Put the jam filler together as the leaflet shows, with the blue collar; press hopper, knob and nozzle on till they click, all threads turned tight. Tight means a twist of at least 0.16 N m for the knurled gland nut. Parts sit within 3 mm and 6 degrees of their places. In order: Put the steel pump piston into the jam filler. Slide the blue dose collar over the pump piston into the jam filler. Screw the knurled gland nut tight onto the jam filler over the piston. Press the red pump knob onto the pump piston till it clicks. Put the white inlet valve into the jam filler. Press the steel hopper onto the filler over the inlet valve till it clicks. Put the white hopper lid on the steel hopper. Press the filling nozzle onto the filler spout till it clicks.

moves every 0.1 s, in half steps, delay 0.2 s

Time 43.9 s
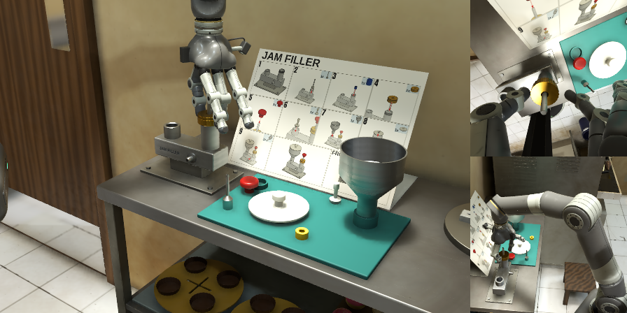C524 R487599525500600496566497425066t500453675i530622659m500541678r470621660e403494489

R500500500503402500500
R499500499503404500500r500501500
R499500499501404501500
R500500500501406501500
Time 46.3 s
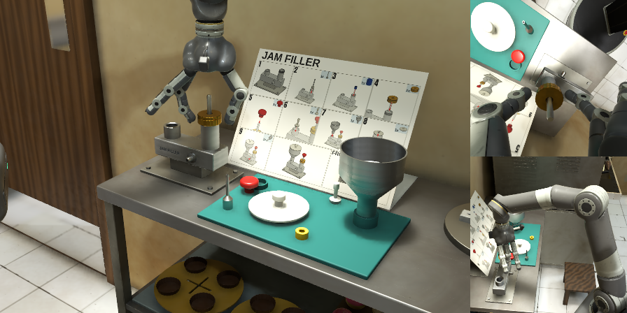C524 R487600525497600500401497514065t500455675i530625657m500542678r470625657e412495473

R497498506500506500500
R499500504500514500500m500495500
R499500501500526500500t500505500m500495500
R500500500500546500500m500495500
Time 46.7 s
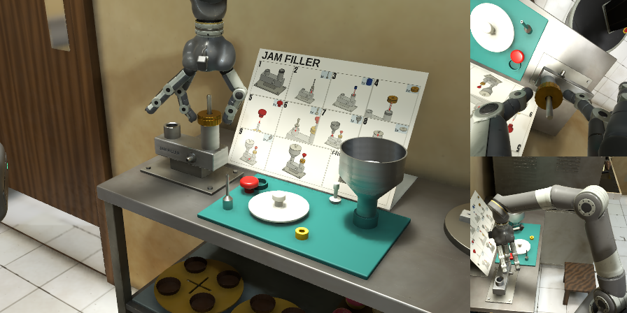C524 R486599526497600500402497520056t500459676i530625657m500538678r470625657e412495474

R500500500500566500500t500505500m500495500
R500500500500582500500t500505500m500501500
R501500501500594500500
R503500500500598500500t500501500i500499501m500495499
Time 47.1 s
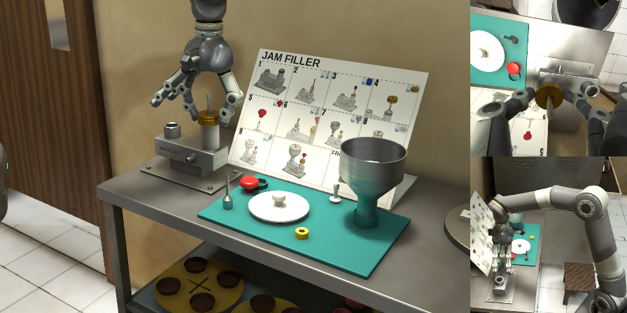C524 R486599526497600501422497563051t500463676i530625657m500537678r470625657e411494475

R501500499500596500500t500506498i500495505m500483496r500497503
R500500500500596500500t500512497i500493506m500475494r500493506
R501498499500596500500t500514496i500493506m500474492r500491508
R503498497500596500500t500515496i500492506r500492506
